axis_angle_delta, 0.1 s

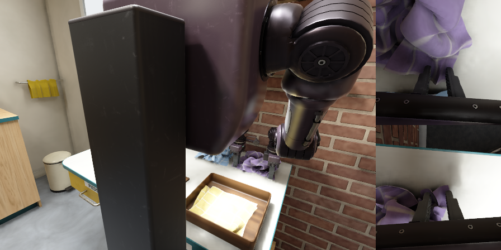R 594 -92 13, 1 0 -100, -98 -17 -1, 25. L 603 84 13, 0 0 -100, -100 0 0, 26. Base. Camera -297 -196 530, 79 52 -32, 56 -83 1

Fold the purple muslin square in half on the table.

right position: -0.2 0.0 -0.5; rotation: -0.20 0.97 -0.10 0.5; gripper: 2.1
left position: -0.2 0.0 -0.4; rotation: 0.40 0.91 0.09 0.2; gripper: 2.1
base: 0.0 0.0 0.0
